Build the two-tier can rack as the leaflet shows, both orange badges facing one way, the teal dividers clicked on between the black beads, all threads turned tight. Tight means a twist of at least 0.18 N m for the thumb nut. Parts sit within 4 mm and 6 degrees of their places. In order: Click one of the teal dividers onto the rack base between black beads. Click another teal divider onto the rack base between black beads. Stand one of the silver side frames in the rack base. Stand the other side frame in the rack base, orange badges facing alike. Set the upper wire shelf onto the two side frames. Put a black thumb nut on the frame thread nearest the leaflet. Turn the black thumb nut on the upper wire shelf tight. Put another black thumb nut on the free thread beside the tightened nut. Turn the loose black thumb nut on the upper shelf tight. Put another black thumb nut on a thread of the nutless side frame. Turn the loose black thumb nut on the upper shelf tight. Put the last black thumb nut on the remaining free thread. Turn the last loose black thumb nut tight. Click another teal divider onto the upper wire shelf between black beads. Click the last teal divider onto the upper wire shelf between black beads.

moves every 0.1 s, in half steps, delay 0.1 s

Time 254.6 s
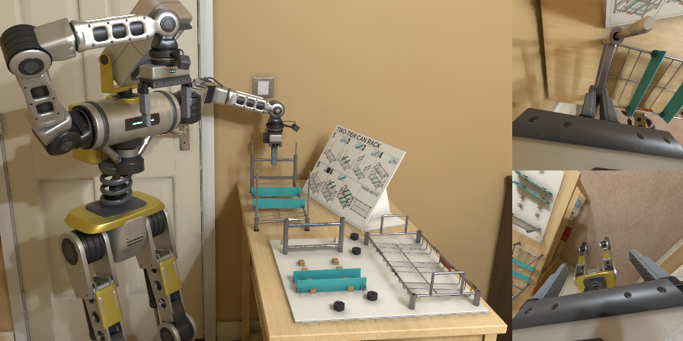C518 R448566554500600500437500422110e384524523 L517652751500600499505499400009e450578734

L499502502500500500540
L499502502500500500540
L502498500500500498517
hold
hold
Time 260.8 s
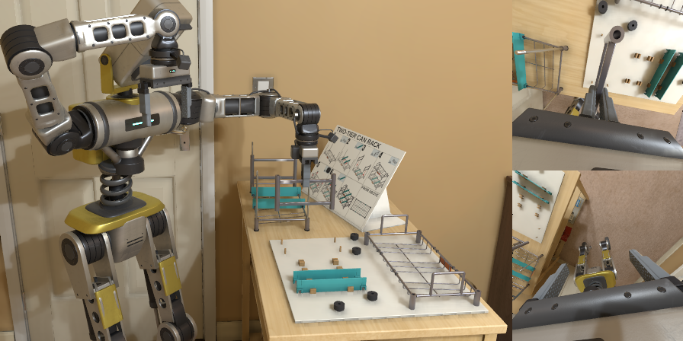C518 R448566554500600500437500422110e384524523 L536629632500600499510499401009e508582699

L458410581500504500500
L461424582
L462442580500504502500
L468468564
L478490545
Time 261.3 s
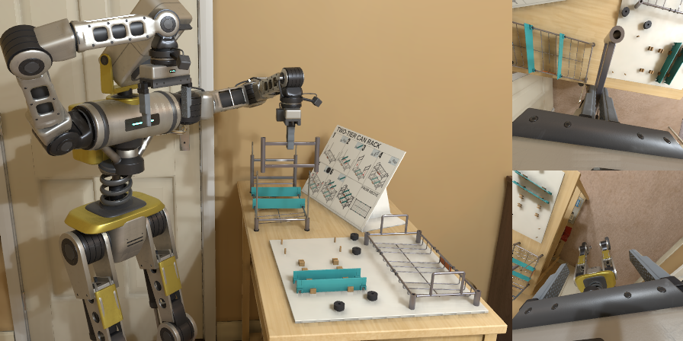C518 R448566554500600500437500422110e384524523 L525607654500600498507498400009e494577716

L491500523
hold
L500500500
hold
hold
L500500500502502500500
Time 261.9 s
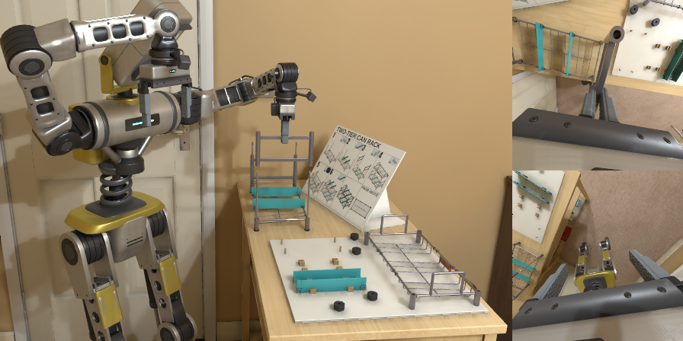C518 R448566554500600500437500422110e384524523 L522606660500600499506499400009e489576720

hold
L500500500502500500500
hold
hold
L500498500
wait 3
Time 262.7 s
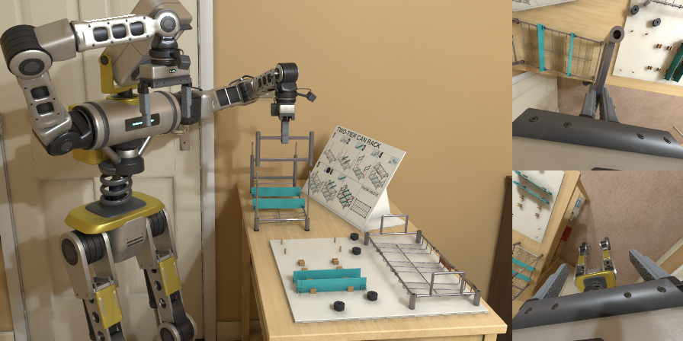C518 R448566554500600500437500422110e384524524 L522606660500600500506500400009e490576720

L498508500
L497516503
L499516502
L500512500
L498510500
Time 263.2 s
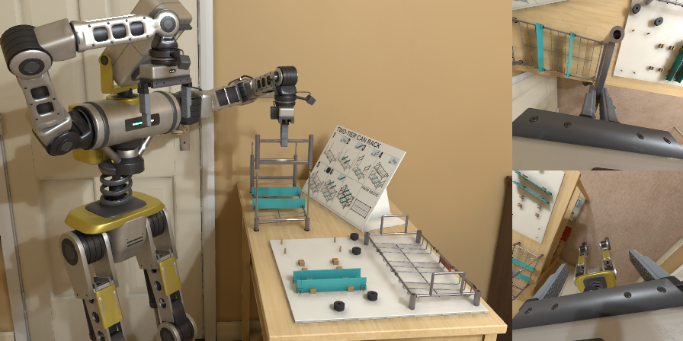C518 R448566554500600500437500422110e384524524 L522609661500600500506500400009e488576721

L498508500
L500506500
L502506500
L500506500
L499504502500502500500
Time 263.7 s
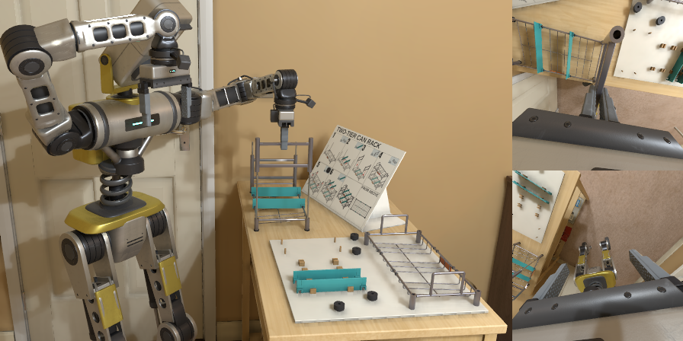C518 R448566554500600500437500422110e384524524 L522611661500600500506500400009e488576721

L500504506496500501500
L500506508492498500500
L500506508492500500500
L500506506494500501500
L499508504
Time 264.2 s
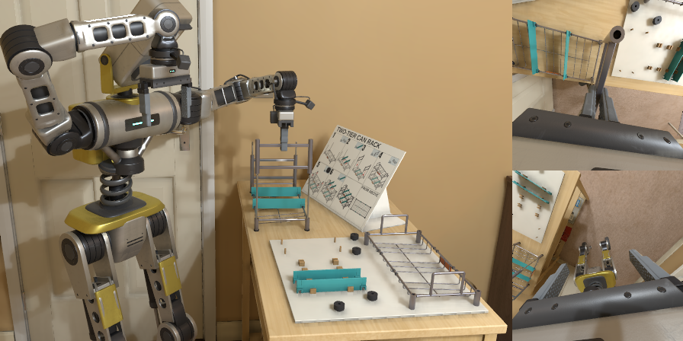C518 R448566554500600500437500422110e384524523 L522613662500600494505494400009e484576724

L499508504
L499508502
L499510502
L498510499506500500500
L499510494510500500500
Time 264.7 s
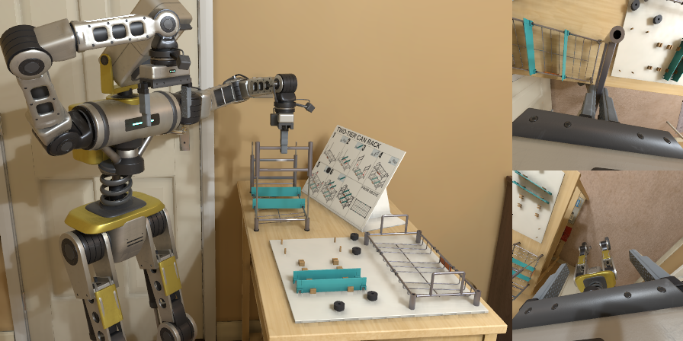C518 R448566554500600500437500422110e384524523 L522615662500600493506493400009e482575725

L499510494513500501500
L500506494511500501500
L500502498506500500500
L500500500
L500500500
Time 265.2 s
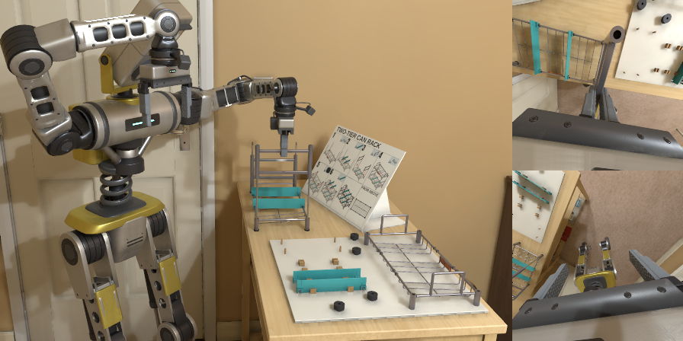C518 R448566554500600500437500422110e384524524 L522617661500600501506501400009e487576722

hold
L500504500
L500522500
L500546500
L500566500
L500580500
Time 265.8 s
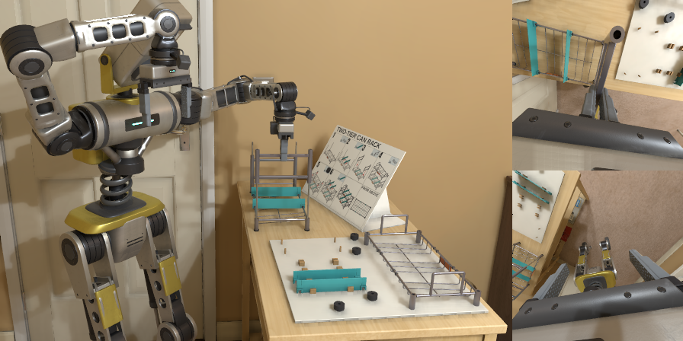C518 R448566554500600500437500422110e384524524 L522622661500600501506501400009e486576722

L500586500
L498586500
L498576500
L499564502
L500546502
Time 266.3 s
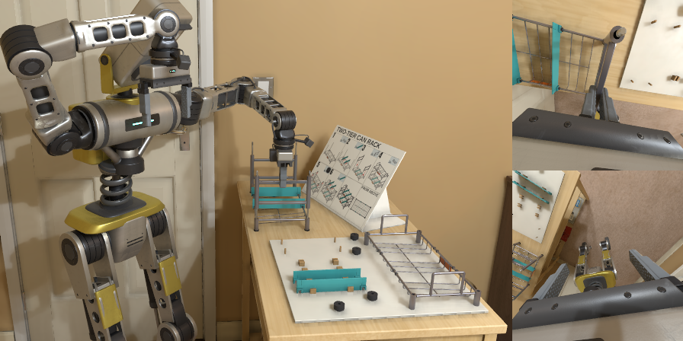C518 R448566554500600500437500422110e384524524 L522645661500600501505501400009e487576722

L500530502
L500514502
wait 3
L500500500
hold
hold
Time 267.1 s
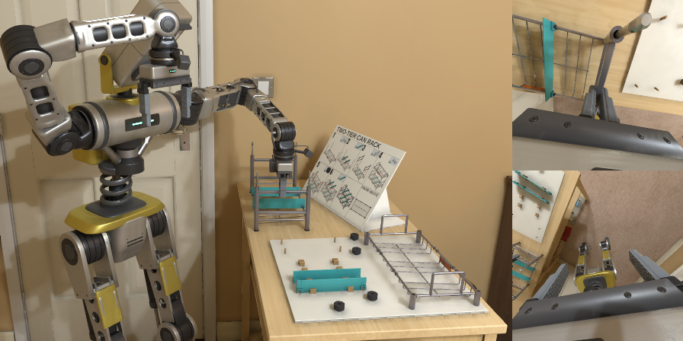C518 R448566554500600500437500422110e384524523 L522652661500600501505501400009e488576721

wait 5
L500500500500500500535
hold
hold
hold
L500496500
